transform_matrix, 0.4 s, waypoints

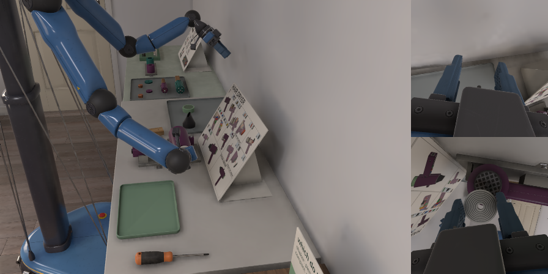R 492 -340 89, 19 88 -44, -94 3 -34, 48. L 750 154 302, 64 -41 -65, -37 -91 20, 50. Base. Camera 369 -1476 802, 15 86 -49, 99 -17 1
right matrix: 0.287 -0.939 0.189 0.492 -0.482 0.029 0.876 -0.340 -0.828 -0.343 -0.444 0.089; gripper: 0.048
left matrix: 0.671 -0.366 0.645 0.750 -0.105 -0.908 -0.406 0.154 0.734 0.205 -0.648 0.302; gripper: 0.050
base: 0.000 0.000 0.000

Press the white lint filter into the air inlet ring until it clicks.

right matrix: 0.283 -0.939 0.197 0.492 -0.485 0.037 0.874 -0.332 -0.828 -0.343 -0.444 0.057; gripper: 0.038
left matrix: 0.672 -0.366 0.644 0.751 -0.105 -0.908 -0.406 0.154 0.733 0.205 -0.648 0.301
